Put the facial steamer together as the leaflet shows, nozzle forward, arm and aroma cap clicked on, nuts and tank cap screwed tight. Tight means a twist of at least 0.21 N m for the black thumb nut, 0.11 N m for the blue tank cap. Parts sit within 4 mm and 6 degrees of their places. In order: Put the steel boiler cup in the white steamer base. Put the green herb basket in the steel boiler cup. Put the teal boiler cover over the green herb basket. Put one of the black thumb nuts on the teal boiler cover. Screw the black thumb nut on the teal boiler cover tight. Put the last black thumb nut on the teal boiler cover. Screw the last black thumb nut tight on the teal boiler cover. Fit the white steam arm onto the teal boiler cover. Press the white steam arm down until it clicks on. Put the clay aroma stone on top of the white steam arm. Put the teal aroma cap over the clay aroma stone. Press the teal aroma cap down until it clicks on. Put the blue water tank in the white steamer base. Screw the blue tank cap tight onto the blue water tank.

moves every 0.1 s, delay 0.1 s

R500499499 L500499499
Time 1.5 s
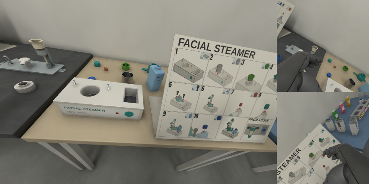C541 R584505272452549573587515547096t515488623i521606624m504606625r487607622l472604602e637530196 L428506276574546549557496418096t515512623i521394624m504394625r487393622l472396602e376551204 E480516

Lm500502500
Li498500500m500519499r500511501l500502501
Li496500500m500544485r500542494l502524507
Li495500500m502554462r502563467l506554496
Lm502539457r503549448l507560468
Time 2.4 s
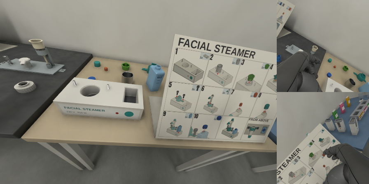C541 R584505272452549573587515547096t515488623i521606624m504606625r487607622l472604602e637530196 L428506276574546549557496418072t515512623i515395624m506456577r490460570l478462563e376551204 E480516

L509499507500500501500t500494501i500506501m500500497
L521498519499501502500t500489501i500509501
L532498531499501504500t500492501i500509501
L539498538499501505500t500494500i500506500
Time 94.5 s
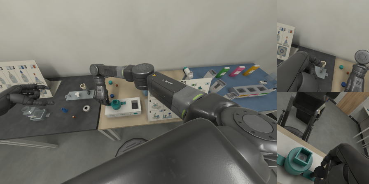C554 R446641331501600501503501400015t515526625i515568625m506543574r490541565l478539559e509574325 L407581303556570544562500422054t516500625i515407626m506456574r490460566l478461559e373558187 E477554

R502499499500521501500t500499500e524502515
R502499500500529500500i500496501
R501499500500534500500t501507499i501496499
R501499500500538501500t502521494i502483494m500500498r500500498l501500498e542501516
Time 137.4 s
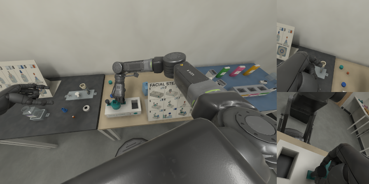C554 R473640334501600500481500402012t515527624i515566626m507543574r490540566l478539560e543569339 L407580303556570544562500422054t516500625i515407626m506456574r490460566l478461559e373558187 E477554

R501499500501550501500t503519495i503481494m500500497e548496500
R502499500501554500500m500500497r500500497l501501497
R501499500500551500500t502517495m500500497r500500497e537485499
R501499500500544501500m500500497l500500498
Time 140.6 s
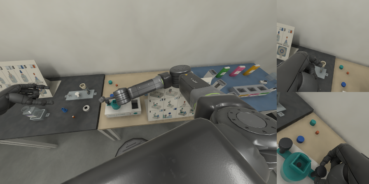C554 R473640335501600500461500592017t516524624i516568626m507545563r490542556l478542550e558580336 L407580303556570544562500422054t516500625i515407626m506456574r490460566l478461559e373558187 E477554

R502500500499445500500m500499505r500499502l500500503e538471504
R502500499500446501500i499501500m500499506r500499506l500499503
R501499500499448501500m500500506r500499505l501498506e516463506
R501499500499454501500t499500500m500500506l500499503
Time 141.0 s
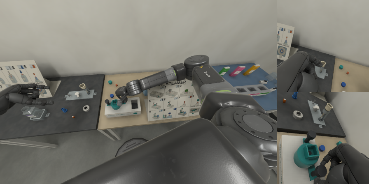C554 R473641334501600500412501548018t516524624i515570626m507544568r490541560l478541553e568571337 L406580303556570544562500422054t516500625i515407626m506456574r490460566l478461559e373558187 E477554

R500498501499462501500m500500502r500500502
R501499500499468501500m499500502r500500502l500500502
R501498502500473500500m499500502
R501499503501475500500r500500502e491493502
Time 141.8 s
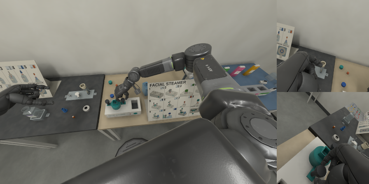C554 R473641335501600500408501460018t515524624i515570626m506544573r490541565l478540558e565560340 L407580303556570544562500422054t516500625i515407626m506456574r490460566l478461559e373558187 E477554

R501500499499447501500m500500501
R500499499499445501500
R500499499500444500500
R501499500501445500500
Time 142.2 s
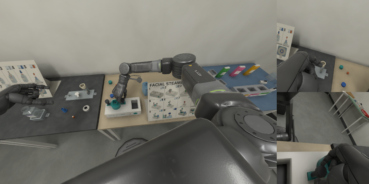C554 R473640334500600499459499409018t515524624i515570626m506544574r490541566l479539559e553570339 L407580303556570544562500422054t516500625i515407626m506456574r490460566l478461559e373557187 E477554

R501499501501460500500e461496497
R502499500500481499500
hold
R503500500
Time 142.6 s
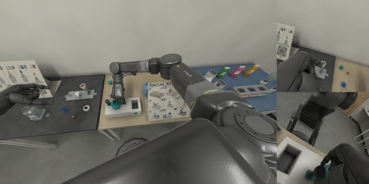C554 R473640334500600499503499400018t515524624i515570626m506544574r490541566l479539559e539570338 L407580303556570544562500422054t516500625i515407626m506456574r490460566l478461559e373558187 E477554

R502500500501500500500
hold
hold
Rt500504500i500495500
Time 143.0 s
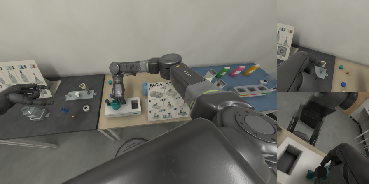C554 R473641334500600500503500400018t515524624i515570626m506544574r490541566l479539559e538570338 L407580303556570544562500422054t516500625i515407626m506456574r490460566l478461559e373558187 E477554

R501499500500503500500t500505500i500494500
R501499500500508500500i500493499
R501499500500517500500t500501500i500497499
R501499500500528500500t501507498i501491497m500500499r500500499
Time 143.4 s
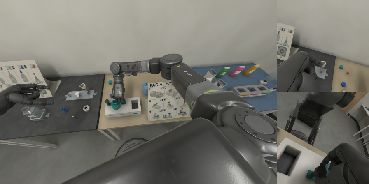C554 R473640334501600500496500400013t514527625i515566626m506544574r490541566l479539559e539570338 L407580303556570544562500422054t516500625i515407626m506456574r490460566l478461559e373558187 E477554

R502499500501540501500t502514496i502485495m500500497r500500497l500500497e539499503
R502499500501549501500t503519494i503481494
R502498501500553501500m500500497r500500497l501500497
R501498500500553501500t503517495m500500497r500500497l501501498e543490498
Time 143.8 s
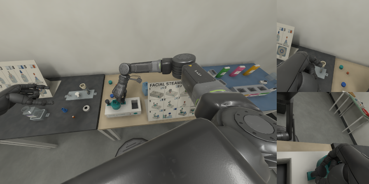C554 R473641334501600500434501425011t514529624i516565625m506544571r490541562l479539556e558570339 L407580303556570544562500422054t516500625i515407626m506456574r490460566l478461559e373558187 E477554

R501499500500547500500m500500497l501501498
R502499500500541500500m500500497r500500497l500500498
R502499500501536500500m500500497l500500498
R502499500501533501500m500500497r499501497l500500498
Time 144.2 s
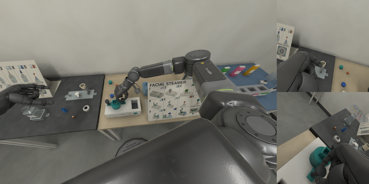C554 R473641334501600500405501469011t514529624i516565625m506544568r491540560l479540554e567566339 L407580303556570544562500422054t516500625i515407626m506456574r490460566l478461559e373557187 E477554

R502499499500533500500e512506496
R502499499500534500500m500500497l500501499
R502499499500538500500e506524493
R502499500501542500500t504517495m500501498r500501499l500501499
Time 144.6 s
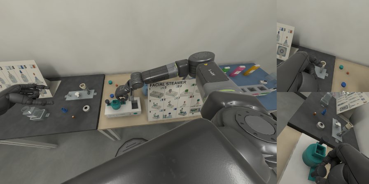C554 R473641334500600499401501516011t514529624i516565625m506544564r490541557l479541552e571567337 L407580303556570544562500422054t516500625i515407626m506456574r490460566l478461559e373558187 E477554

R501499500501548500500
R501498500501552500500e479531495
R501498500501554500500t504517495r500501499
R501498500501554499500
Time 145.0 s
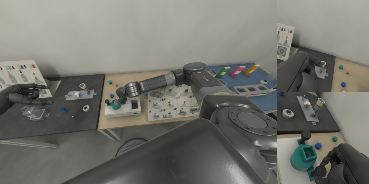C554 R473640334499600499433500574011t515528624i516565625m506545563r490542557l478541551e568578335 L407580303556570544562500422054t516500625i515407626m506456574r490460566l478461559e373557187 E477554

R501498499500554499500e453527492
R501498499500554499500
R501498499501541499500
R501498499501521499500
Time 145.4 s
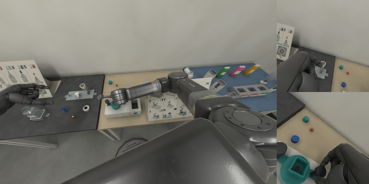C554 R473641334499600500506500600012t515528624i516565625m506545563r490543556l478541551e549592330 L407580303556570544562500422054t516500625i515407626m506456574r490460566l478461559e373557187 E477554

hold
hold
hold
hold
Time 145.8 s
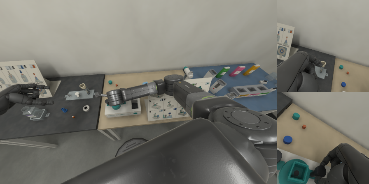C554 R473641334500600500512500599012t516528624i516565625m506545563r490543556l478541551e547593329 L407580303556570544562500422054t516500625i515407626m506456574r490460566l478461559e373558187 E477554

hold
R500497500
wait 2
R500497499500498500500t501512497i501487496
R500497499500494500500t500504499i500496499
R501497499500485500500t500499500i500501500e512490506
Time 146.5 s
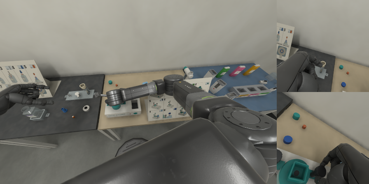C554 R473640334500600500511500599012t515528624i516565625m506545563r490543556l478541551e547592330 L407580303556570544562500422054t516500625i515407626m506456574r490460566l478461559e373558187 E477554

R501497500500475501500t500498500i501501500
R501499500499462500500t500498500i501501500
R502500500499452500500t500498500i500501500e541476509
R503500500500447500500t500498500i500502500
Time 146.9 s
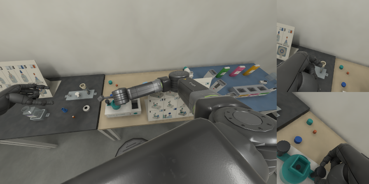C554 R473640335500600500477500597015t516526624i516567626m506545563r490543556l478541551e555588333 L407580303556570544562500422054t516500625i515407626m506456574r490460566l478461559e373558187 E477554

R502500500500446501500m500500501r500500501l500500501e539469506
R502500499499446500500m500499505r500500503l500500503
R502500500499448500500m500500506r500499503l500499503
R501499500499455501500i499501500m500500506r500498506l501498505
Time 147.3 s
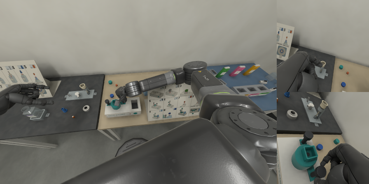C554 R473640334501600500412501547018t515524624i516569626m506544566r490542558l478541553e571572336 L406580303556570544562500422054t516500625i515407626m506456574r490460566l478461559e373557187 E477554

R501499501499461501500m500500505e494462510
R501499501499466501500m500500502r500499505l501499504
R501499502500470500500m500500502r500500502l500500502
R501500501500471500500m500500502r500500502l500500502e491499502
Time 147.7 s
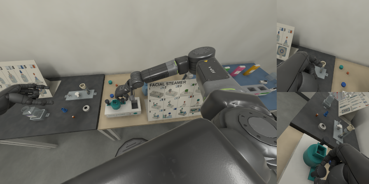C554 R473640334500600500400500500018t515524624i515570626m506544571r490540564l479539558e569561339 L406580303556570544562500422054t516500625i515407626m506456574r490460566l478461559e373557187 E477554

R501500501500468500500e496519498
R501499499499464500500m500500502
R501499499499457500500r500500501
R501499500500450501500
